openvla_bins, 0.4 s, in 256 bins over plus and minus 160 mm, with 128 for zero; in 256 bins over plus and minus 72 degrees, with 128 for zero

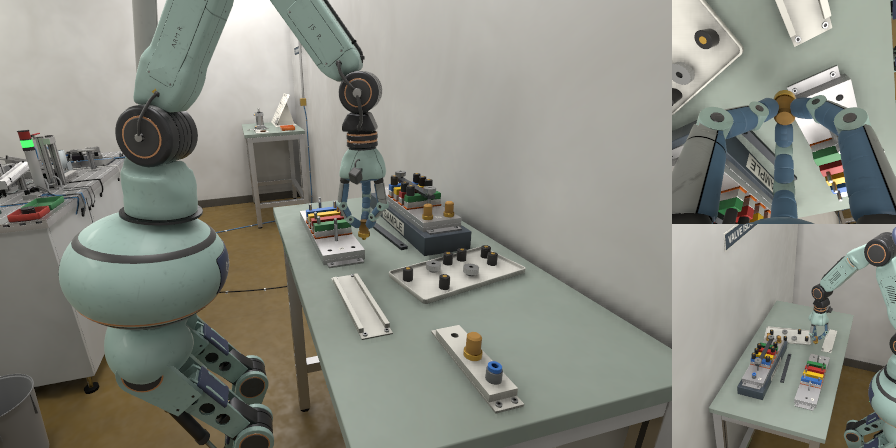R 58 -8 816, 5 94 35, -74 -20 64, 14, tips 0 -14 146, 13 8 146, -14 8 146. Base. Camera 390, -4 -93 -35

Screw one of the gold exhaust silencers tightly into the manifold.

113 138 171 126 95 115 0 128 128 128 128 128 128 128 128 128 128 128 128
